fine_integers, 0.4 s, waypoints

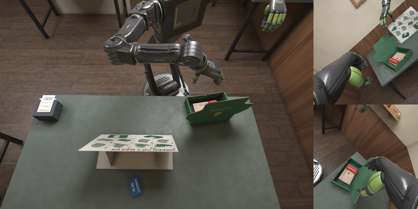R 478 -154 1153, -1 1 -100, 32 95 0, 77, tips 14 1 125, 21 93 125, 4 93 126, -13 93 122, -27 93 108. L 385 286 1188, 26 -22 -94, -72 61 -34, 31, tips 15 -24 124, 21 -70 125, 4 -70 125, -13 -70 121, -27 -72 109. Base. Camera 753 -564 1763, -40 24 -89, 50 87 1
47817,-15424,115287,-5121,-30885,-101,7713,1444,79,12458,2116,9296,12545,364,9288,12565,-1276,9341,12176,-2704,9337,10765,38477,28573,118814,-12476,26889,-4722,3075,1520,-2418,12416,2101,-7009,12535,399,-6975,12547,-1259,-6994,12116,-2707,-7223,10895,0,0,0

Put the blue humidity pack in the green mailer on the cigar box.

47935,-15453,115273,-5125,-30874,-132,7719,1451,85,12460,2111,9315,12542,368,9307,12566,-1272,9360,12174,-2731,9485,10747,38604,28529,118816,-12468,26888,-4692,3128,1521,-2353,12379,2106,-7032,12534,400,-7043,12479,-1259,-6993,12119,-2706,-7210,10894,3936,-8758,-127
